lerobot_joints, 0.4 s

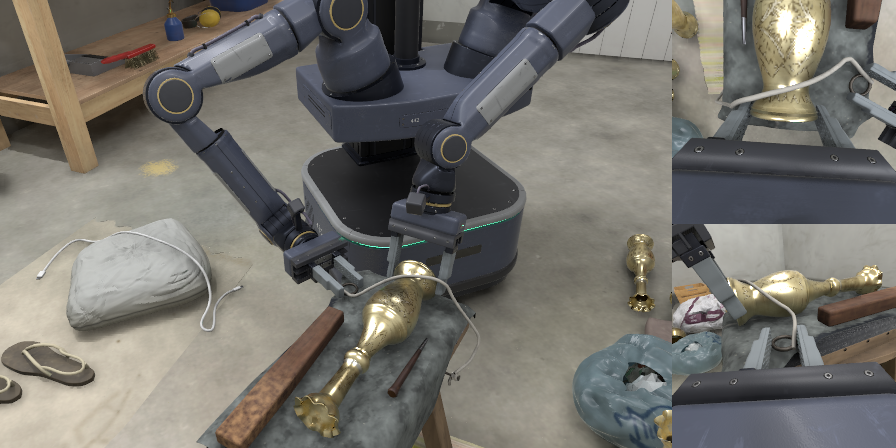R joints 81 88 15 99 88 68 -25, 403 -313 318, 96 27 -3, 27 -96 0, 30. L joints -19 89 31 74 95 -39 42, 461 -213 344, 21 -26 -94, -78 -62 0, 76. Torso joints 141. Camera 1092 -557 934, -79 26 -56, 34 94 -4
{"right_j1.pos": 80.8, "right_j2.pos": 87.7, "right_j3.pos": 15.0, "right_j4.pos": 98.7, "right_j5.pos": 87.9, "right_j6.pos": 67.9, "right_j7.pos": -25.2, "right_grip.pos": 28, "left_j1.pos": -19.1, "left_j2.pos": 89.1, "left_j3.pos": 31.1, "left_j4.pos": 74.2, "left_j5.pos": 94.6, "left_j6.pos": -38.9, "left_j7.pos": 42.3, "left_grip.pos": 69, "t1.pos": 141.2}

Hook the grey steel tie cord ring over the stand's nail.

{"right_j1.pos": 79.8, "right_j2.pos": 78.1, "right_j3.pos": 14.3, "right_j4.pos": 107.8, "right_j5.pos": 94.7, "right_j6.pos": 59.3, "right_j7.pos": -29.7, "right_grip.pos": 23, "left_j1.pos": -19.2, "left_j2.pos": 89.1, "left_j3.pos": 31.0, "left_j4.pos": 74.3, "left_j5.pos": 94.4, "left_j6.pos": -38.7, "left_j7.pos": 42.5, "left_grip.pos": 60, "t1.pos": 141.1}
